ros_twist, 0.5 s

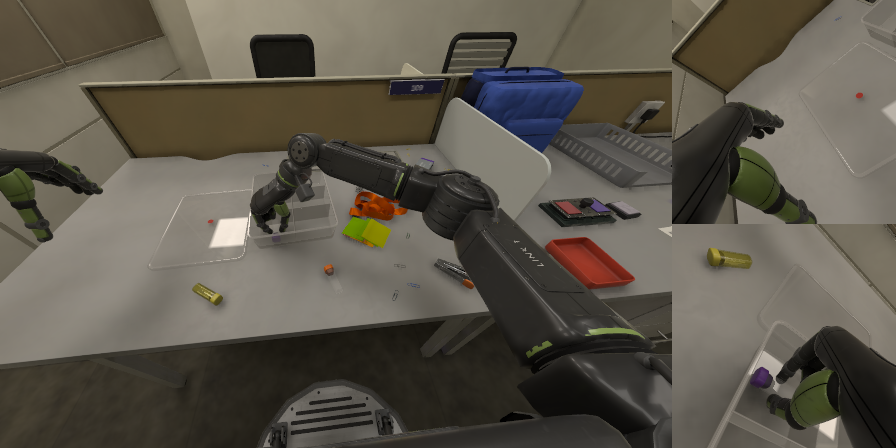R 500 109 24, 0 0 -100, -9 100 0, 7, tips 16 30 124, 16 59 126, 7 45 62, -10 43 56, -22 41 51. L 436 426 176, 0 0 -100, -100 0 0, 96, tips 15 12 123, 21 -106 124, 4 -106 125, -13 -107 122, -28 -104 102. Base. Head -6 46. Camera 102 -5 440, 69 -7 -72, -10 -100 0

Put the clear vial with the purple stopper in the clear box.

right_twist: {linear: {x: 0.000, y: 0.000, z: 0.000}, angular: {x: 0.00, y: 0.00, z: 0.00}}
right_gripper: {position: 0.017}
right_thumb: {thumb_x: -0.001, thumb_y: -0.025, thumb_z: 0.004}
right_index: {index_x: -0.002, index_y: 0.029, index_z: 0.004}
right_middle: {middle_x: 0.000, middle_y: -0.002, middle_z: 0.009}
right_ring: {ring_x: 0.000, ring_y: -0.005, ring_z: 0.008}
right_little: {little_x: -0.001, little_y: -0.001, little_z: 0.006}
left_twist: {linear: {x: 0.000, y: 0.000, z: 0.000}, angular: {x: 0.00, y: 0.00, z: 0.00}}
left_gripper: {position: 0.096}
left_thumb: {thumb_x: 0.000, thumb_y: 0.000, thumb_z: 0.000}
left_index: {index_x: 0.000, index_y: 0.000, index_z: 0.000}
left_middle: {middle_x: 0.000, middle_y: 0.000, middle_z: 0.000}
left_ring: {ring_x: 0.000, ring_y: 0.000, ring_z: 0.000}
left_little: {little_x: 0.000, little_y: 0.000, little_z: 0.000}
cmd_vel: {linear: {x: 0.000, y: 0.000}, angular: {z: 0.000}}
head: {pan: 0.00, tilt: 0.00}
